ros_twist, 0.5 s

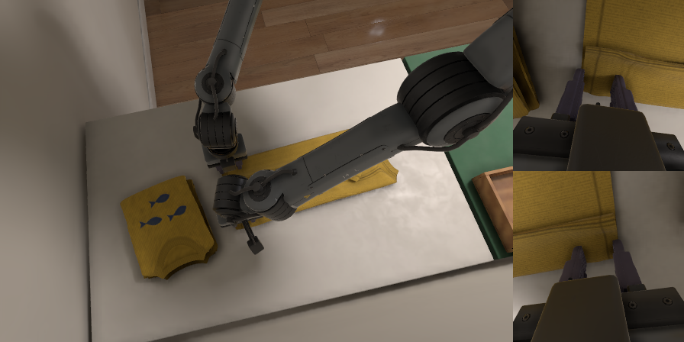R 436 -69 17, 0 0 -100, 89 -47 0, 37. L 504 59 17, 0 0 -100, -88 47 0, 37. Base. Camera 554 201 764, -20 -27 -94, -74 67 -3

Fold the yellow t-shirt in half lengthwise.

right_twist: {linear: {x: -0.008, y: 0.004, z: -0.003}, angular: {x: 0.00, y: 0.00, z: 0.01}}
right_gripper: {position: 0.030}
left_twist: {linear: {x: -0.008, y: 0.003, z: -0.002}, angular: {x: 0.00, y: 0.00, z: 0.00}}
left_gripper: {position: 0.031}
cmd_vel: {linear: {x: 0.000, y: 0.000}, angular: {z: 0.000}}
